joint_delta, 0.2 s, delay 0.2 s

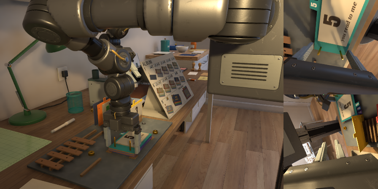R joints 108 0 -139 71 -40 82 91, 474 -57 225, -73 20 -65, 65 -5 -76, 25. L joints 93 16 -125 117 -58 -12 100, 408 148 36, 0 0 -100, -100 -6 0, 103. Torso joints 710. Base. Camera 9 701 422, 48 -83 -29, -87 -49 -2

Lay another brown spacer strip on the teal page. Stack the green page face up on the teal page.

R503493493497501492497488 L500501500500500500499507 B500500500
